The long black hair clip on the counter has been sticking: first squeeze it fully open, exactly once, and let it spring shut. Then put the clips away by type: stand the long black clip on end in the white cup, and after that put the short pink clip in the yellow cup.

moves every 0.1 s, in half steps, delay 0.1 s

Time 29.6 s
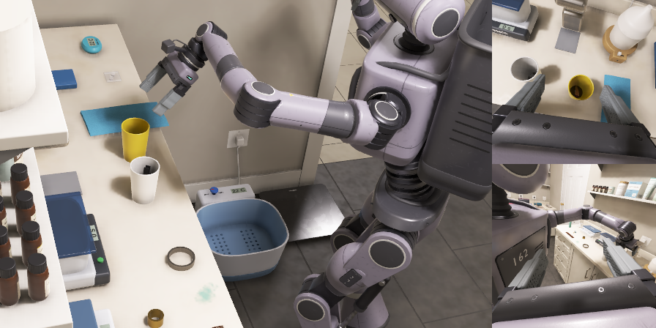C539 R586746733474507404408467523094e632806798 L473796665439574474461500592094e533753612

done
